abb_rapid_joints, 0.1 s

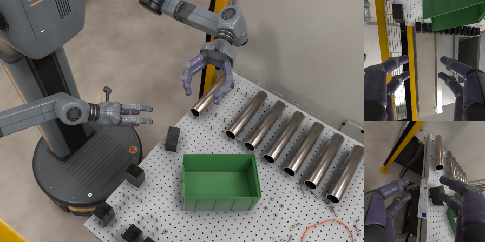R joints -5 56 -61 134 -8 -26 64, 402 47 70, 47 71 -53, 69 8 72, 70, tips 22 -44 176, 22 45 176, -22 45 176, -22 -45 176. L joints 9 37 -4 101 -74 71 19, 600 117 302, 25 -93 -27, 97 24 6, 72, tips 22 46 176, 22 -45 176, -22 -45 176, -22 45 176. Torso joints 740. Camera 924 -460 1129, -31 46 -83, 80 60 3
T_ROB_R: MoveAbsJ [-4.7,55.5,-60.9,133.7,-7.6,-25.9,63.8], vmax, fine, tool0;
T_ROB_R: g_MoveTo 69.8;
T_ROB_R: Set_thumb [22.1,-44.5,176.0];
T_ROB_R: Set_index [22.1,44.5,175.8];
T_ROB_R: Set_middle [-22.1,44.5,175.8];
T_ROB_R: Set_ring [-22.1,-44.6,175.8];
T_ROB_L: MoveAbsJ [8.9,36.8,-4.2,101.5,-74.3,71.0,19.3], vmax, fine, tool0;
T_ROB_L: g_MoveTo 71.7;
T_ROB_L: Set_thumb [22.1,45.6,175.7];
T_ROB_L: Set_index [22.1,-45.3,176.0];
T_ROB_L: Set_middle [-22.1,-45.3,176.0];
T_ROB_L: Set_ring [-22.1,45.3,176.0];
Set_torso [740.0];

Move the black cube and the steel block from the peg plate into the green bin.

T_ROB_R: MoveAbsJ [3.8,45.5,-65.2,135.6,-4.0,-48.6,62.5], vmax, fine, tool0;
T_ROB_R: g_MoveTo 70.0;
T_ROB_R: Set_index [22.1,44.1,176.1];
T_ROB_R: Set_middle [-22.1,44.1,176.1];
T_ROB_R: Set_ring [-22.1,-44.2,176.1];
T_ROB_L: MoveAbsJ [16.2,34.1,-8.4,92.2,-72.2,72.8,23.8], vmax, fine, tool0;
T_ROB_L: g_MoveTo 71.6;
T_ROB_L: Set_thumb [22.1,45.3,175.8];
T_ROB_L: Set_index [22.1,-45.4,176.2];
T_ROB_L: Set_middle [-22.1,-45.4,176.2];
T_ROB_L: Set_ring [-22.1,45.4,176.2];
